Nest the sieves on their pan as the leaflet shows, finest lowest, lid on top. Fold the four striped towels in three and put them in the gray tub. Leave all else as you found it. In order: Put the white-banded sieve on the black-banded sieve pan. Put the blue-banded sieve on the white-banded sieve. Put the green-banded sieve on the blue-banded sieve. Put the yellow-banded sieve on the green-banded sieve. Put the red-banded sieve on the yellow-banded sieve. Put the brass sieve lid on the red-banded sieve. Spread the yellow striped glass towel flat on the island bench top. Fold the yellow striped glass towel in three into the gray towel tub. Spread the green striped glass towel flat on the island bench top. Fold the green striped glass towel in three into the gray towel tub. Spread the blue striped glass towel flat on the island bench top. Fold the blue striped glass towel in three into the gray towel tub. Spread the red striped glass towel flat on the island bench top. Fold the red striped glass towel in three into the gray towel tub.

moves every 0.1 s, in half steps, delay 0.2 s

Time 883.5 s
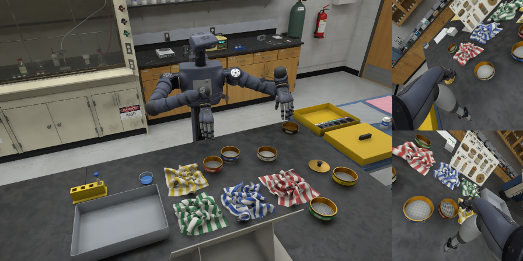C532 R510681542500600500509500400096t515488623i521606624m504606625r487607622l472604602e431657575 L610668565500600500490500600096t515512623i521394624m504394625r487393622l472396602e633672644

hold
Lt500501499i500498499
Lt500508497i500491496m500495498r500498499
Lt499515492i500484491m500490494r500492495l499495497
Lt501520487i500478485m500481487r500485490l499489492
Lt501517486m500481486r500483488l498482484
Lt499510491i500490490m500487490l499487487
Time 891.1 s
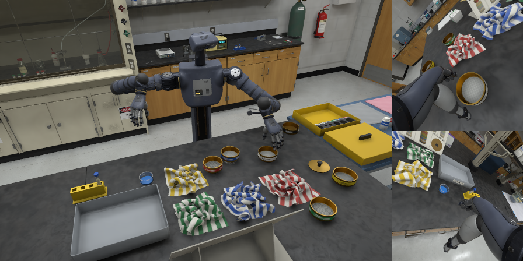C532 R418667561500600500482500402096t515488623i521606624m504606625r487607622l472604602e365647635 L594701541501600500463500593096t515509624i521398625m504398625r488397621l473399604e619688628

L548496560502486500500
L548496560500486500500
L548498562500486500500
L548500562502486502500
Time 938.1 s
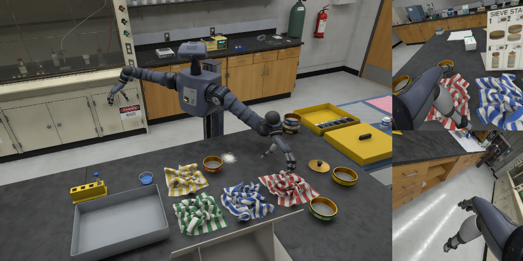C532 R359677645500600500414500448096t515488623i521606624m504606625r487607622l472604602e379658733 L582688476466588467435504576096t515526615i521380616m504379617r487379613l472384593e592698572

L559506464496468504500
L557504462496468504500
L559506458496466506500
L560510454496468506500
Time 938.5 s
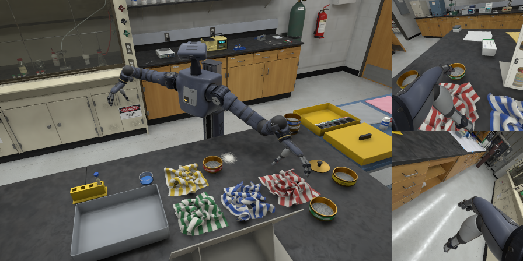C532 R359677645500600500414500448096t515488623i521606624m504606625r487607622l472604602e379658733 L597689466472585456417502556096t515526615i521380616m504379617r487379613l472384593e592695569

L556520446496474504500e498460472
L551528440498478502500
L547532435498482500500
L543532439496484500500
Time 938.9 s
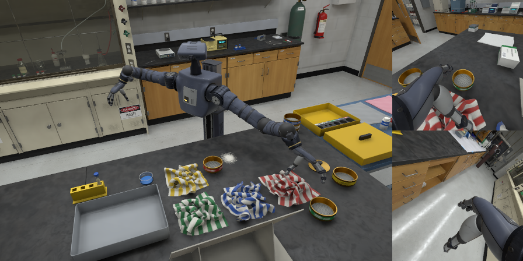C532 R359677645500600500414500448096t515488623i521606624m504606625r487607622l472604602e379658733 L610692454479583448407500536096t515526615i521380616m504379617r487379613l472384593e591688563

L531522458496488500500
L518512477498494500500e497464488
L509506485498496500500e499468488
L507508486
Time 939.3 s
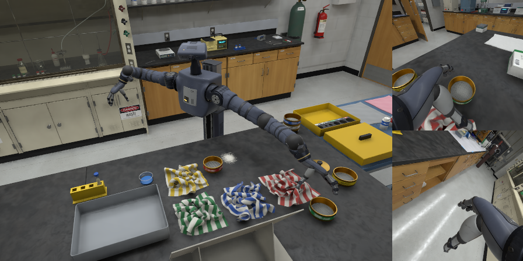C532 R359677645500600500414500448096t515488623i521606624m504606625r487607622l472604602e379658734 L618698443485582445404500527096t515526615i521380616m504379617r487379613l472384593e589676555

L507508486500496500500
L513508487500496500500e489476485
L515506487498496500500e483492483
L513506489498496500500e481498481
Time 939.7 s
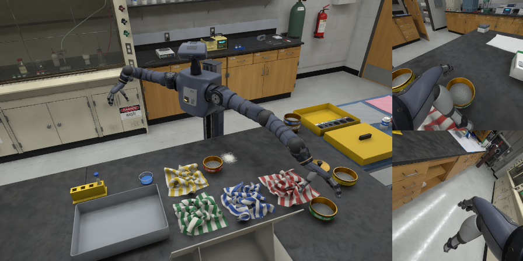C532 R359677645500600500414500448096t515488623i521606624m504606625r487607622l472604602e379658733 L620700440486582445403500524096t515526615i521380616m504379617r487379613l472384593e588670553

L513504487498496500500e476500478
L513504485500496500500e460506471
L509506483500496500500
L503506486
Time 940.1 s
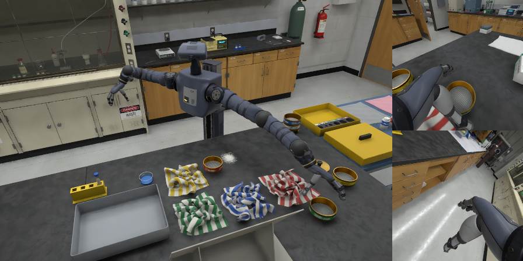C532 R359677645500600500414500448096t515488623i521606624m504606625r487607622l472604602e379658733 L624701437488581443402500521096t515526615i521380616m504379617r487379613l472384593e584668548

hold
hold
hold
hold
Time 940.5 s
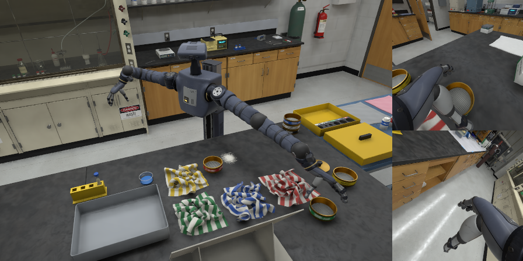C532 R359677645500600500414500448096t515488623i521606624m504606625r487607622l472604602e379658733 L624703435488582443402500520096t515526615i521380616m504379617r487379612l472384593e576669543

L500506500
L500512500
L498522500
L498532500
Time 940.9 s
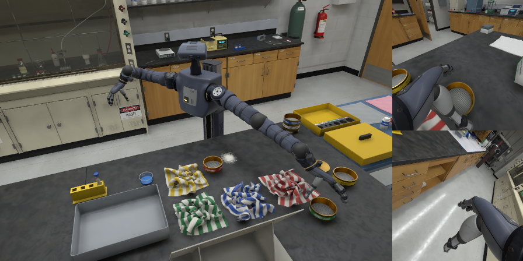C532 R359677645500600500414500448096t515488623i521606624m504606625r487607622l472604602e379658733 L624703435489582443402500520096t515526615i521380616m504379617r487379612l472384593e576669543

L500538498
L500536498
L498526500
L498516500498498500500
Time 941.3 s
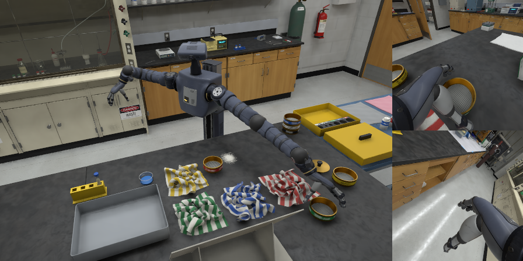C532 R359677645500600500414500448096t515488623i521606624m504606625r487607622l472604602e379658733 L624710435488581443402500520096t515526615i521380616m504379617r487379612l472384593e575671542

hold
L500500502500500500500
hold
hold
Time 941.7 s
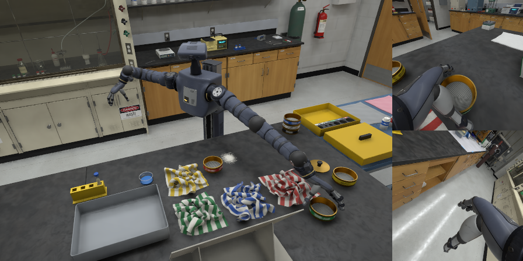C532 R359677645500600500414500448096t515488623i521606624m504606625r487607622l472604602e379658733 L624714435489581442402500519096t515526615i521380616m504379617r487379612l472384593e574672542

L500500500t500498501i500506503m500505503r500503503l500505504
Lt500489507i500513508m500513508r500511508l500512509
Lt500488507i500513508r500511508
Li500512506m500513505r500513506l500511507
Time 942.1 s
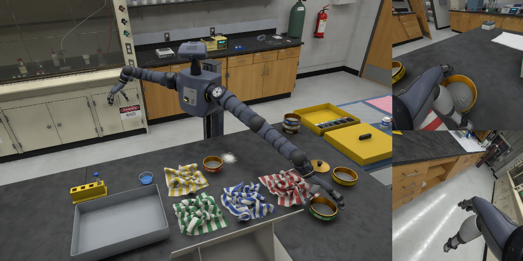C532 R359677645500600500414500448096t515488623i521606624m504606625r487607622l472604602e379658733 L624713435489581443402500519096t515525616i521383617m504382618r487381614l472388596e574673542

Lt500491503i500514503m500513502r500514502
Lt500487503i500501500m500511501r500513501l500505502
Lt500493502i500499500m500501500r500504500l500499499
Lt501479505i499505502m500503501
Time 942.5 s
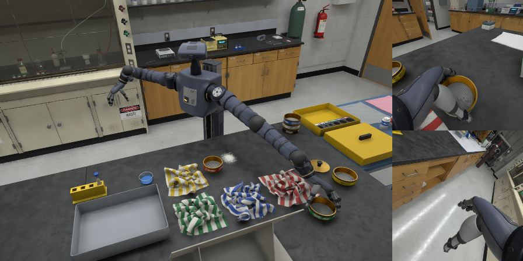C532 R359677645500600500414500448096t515488623i521606624m504606625r487607622l472604602e379658733 L624713435489581443402500519096t515514622i521396624m504397625r487396621l473401605e574673542

Lt500467504i499516504m500509501r501501501
Lt500463503i499519504m500512501r501506501l499496498
Lt500462503i499523505m501517500r501508501l499498499
Ll499499500
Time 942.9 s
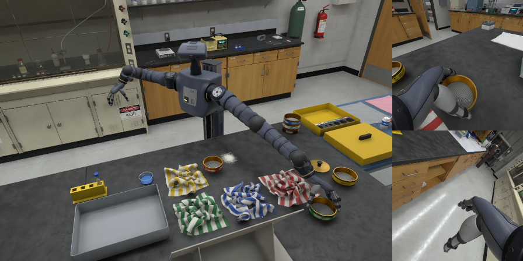C532 R359677645500600500414500448096t515488623i521606624m504606625r487607622l472604602e379658733 L624713435489581443402500519096t516509624i522395624m504395625r487398621l473404606e574673542

Lt499462503
Li498522504
hold
hold
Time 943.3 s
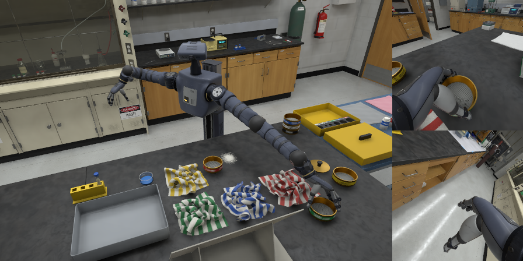C532 R359677645500600500414500448096t515488623i521606624m504606625r487607622l472604602e379658733 L624713435489581442402500519096t516511623i522396625m504397625r487400621l472403606e574672542

L500496500
L500490500
L500476500
L500464500
L500458500
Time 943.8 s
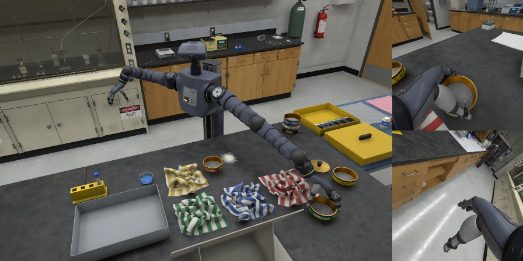C532 R359677645500600500414500448096t515488623i521606624m504606625r487607622l472604602e379658733 L624713435489581443402500519096t515511623i522396625m504397625r487400621l472403606e575672542

L500460502
L500470502
L500482500t498460504i498519504r501507501
L500490500
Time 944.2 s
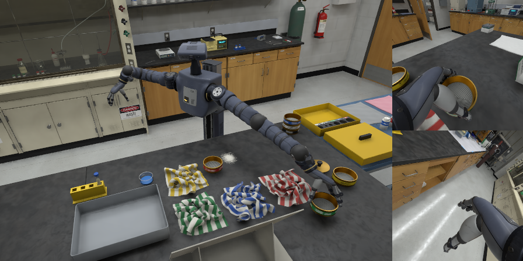C532 R359677645500600500414500448096t515488623i521606624m504606625r487607622l472604602e379658733 L624705435489581443402500519096t515511623i522397625m504397625r487400621l472403606e576670543

hold
L500498500
hold
hold
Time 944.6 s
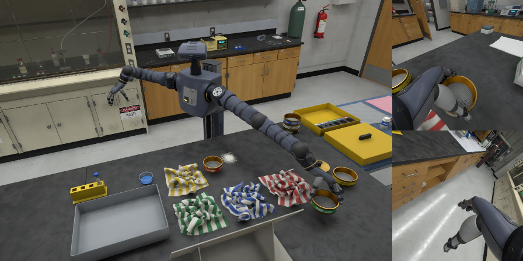C532 R359677645500600500414500448096t515488623i521606624m504606625r487607622l472604602e379658733 L624702435489581443402500519096t514512623i522396625m504397625r487399621l472403606e577669543

hold
R500490500e500490500 L500490500e500490500
R500474500e500476498 L500472500t500461504e498474500
R500458502e498466498 L502456502e500462500
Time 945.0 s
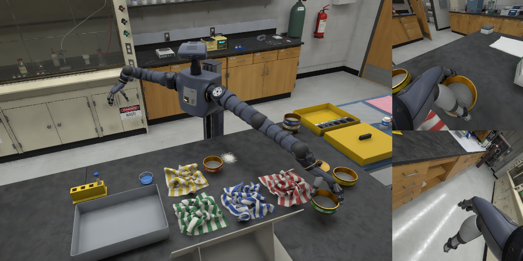C532 R359677645500600500414500448096t515488623i521606624m504606625r487607622l472604602e379658733 L624702435489581443402500519096t514512623i522396625m504397625r487399621l472403606e576669543

R500452502e498460496 L500448502e500458500
R500458502e498462498 L500456502e500460500
R498462500e500460500 L500460500e500460500
R500466500e500462500 L498464500e500464500
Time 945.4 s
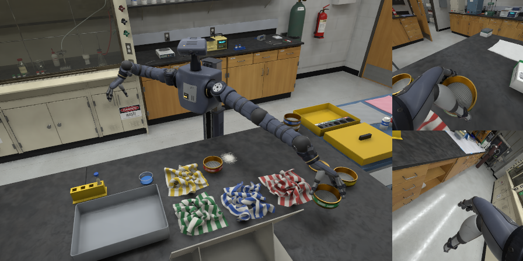C532 R359667645500600500414500448096t515488623i521606624m504606625r487607622l472604602e379651733 L624692435489581443402500519096t514511623i522396625m504397625r487399621l472403606e576662543

R500466500e502462502 L500466502e500464500
R500478502e504464506 L500476502e500468500
R500492502
hold
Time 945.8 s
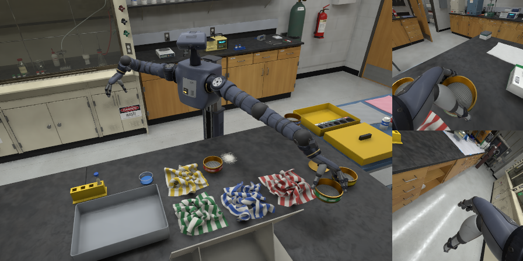C532 R359660645500600500414500448096t515488623i521606624m504606625r487607622l472604602e379643733 L624685435489581443402500519096t514511623i522396625m504397625r487399621l472403606e576653543

hold
hold
hold
B500500502
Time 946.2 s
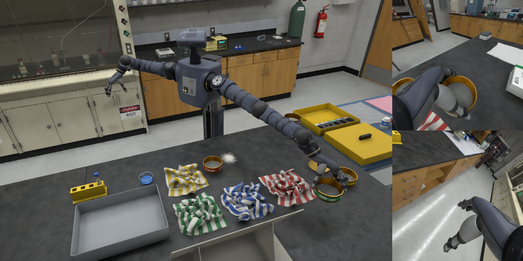C532 R359660645500600500414500448096t515488623i521606624m504606625r487607622l472604602e379640734 L624685435489581443402500519096t514511623i522396625m504397625r487399621l472403606e576651543

B500500511
B500500525
R500500498 L504500500 B500500539
L506500502 B500500551
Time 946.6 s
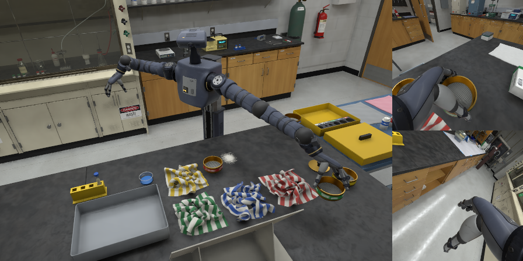C532 R359660642500600500416500446096t515488623i521606624m504606625r487607622l472604602e379640732 L629685438490581442401500517096t514511623i522396625m504397625r487399621l472403606e578651544

R502498498 L504500502t500462504i497519504m502515501r501508501 B500500561
L504498502 B500500567
L502498502 B500500570
R500500500 B500500571
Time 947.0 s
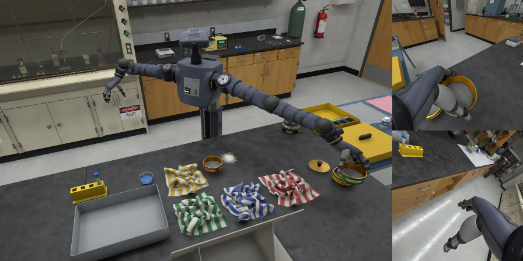C532 R363660622500600500424500435096t515488623i521606624m504606625r487607622l472604602e369640713 L659685458498581442400500503096t514511623i522396625m504397625r487399621l472403606e595651557

B500500569
B500500564
B500500555
R498500502 B500500544
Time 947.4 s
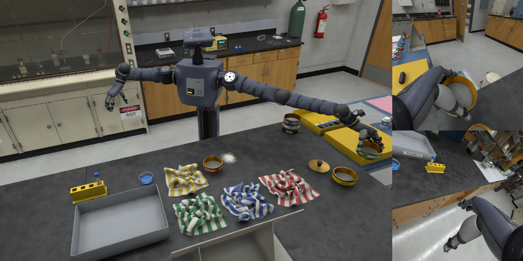C532 R377660590500600500441500419096t515488623i521606624m504606625r487607622l472604602e361640683 L704685502512581443402500479096t514512623i522396625m504397625r487400621l472403606e615651579

L496496498 B500500531
R496500502 B500500518
R496500502 L496498498
L496498498
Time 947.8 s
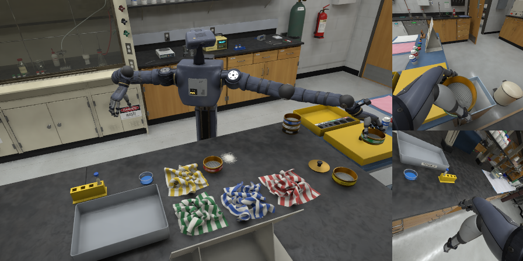C532 R387659575500600500452500412096t515488623i521606624m504606625r487607622l472604602e360640663 L722685528519581445405500468096t514512623i522396625m504397625r487400621l472403606e626651596

R498500502 L496498498
hold
hold
hold
